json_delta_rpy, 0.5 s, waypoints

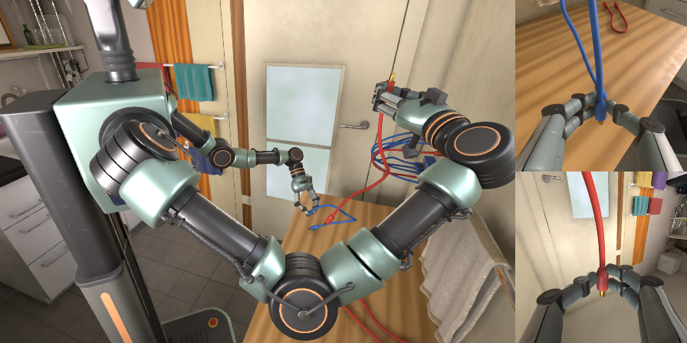R 572 -211 1389, 21 97 14, -98 21 0, 9, tips 0 -12 143, 12 14 146, -12 15 146. L 596 75 851, 2 -71 -71, -100 -3 0, 9, tips 0 13 145, 12 -12 147, -12 -14 147. Base. Camera 137 -634 1523, 28 82 -51, 94 -33 -2

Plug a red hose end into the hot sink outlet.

{"right": {"position": {"x": -0.2, "y": -0.1, "z": 0.2}, "grip": 0.00, "thumb": {"thumb_x": 0.0, "thumb_y": 30.3, "thumb_z": -19.5}, "index": {"index_x": 0.0, "index_y": -26.2, "index_z": -13.2}, "middle": {"middle_x": 0.0, "middle_y": -28.0, "middle_z": -14.0}}, "left": {"position": {"x": -0.2, "y": -0.1, "z": 0.2}, "rotation": {"roll": -0.1, "pitch": 0.0, "yaw": 0.0}, "grip": 0.00, "thumb": {"thumb_x": 0.0, "thumb_y": -25.9, "thumb_z": -14.0}, "index": {"index_x": 0.0, "index_y": 20.0, "index_z": -10.0}, "middle": {"middle_x": 0.0, "middle_y": 22.2, "middle_z": -10.2}}, "base": {"forward": 0.0, "left": 0.2, "turn_left": 0.0}}
